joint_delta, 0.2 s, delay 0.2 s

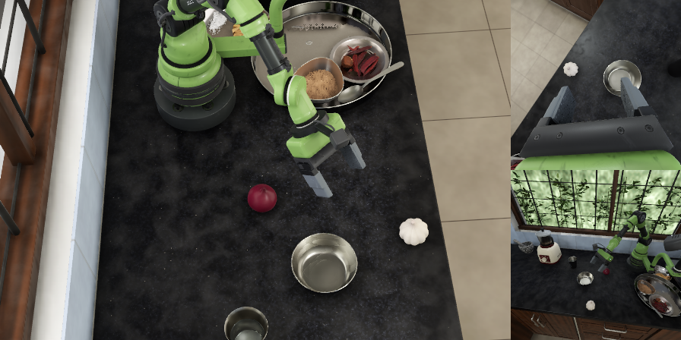R joints -37 36 100 56 2 119, 355 278 212, 53 43 -73, 66 -75 3, 74. Camera 1074 167 1373, -54 -3 -84, 4 100 -5

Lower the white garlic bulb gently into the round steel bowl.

R433718258586562356500
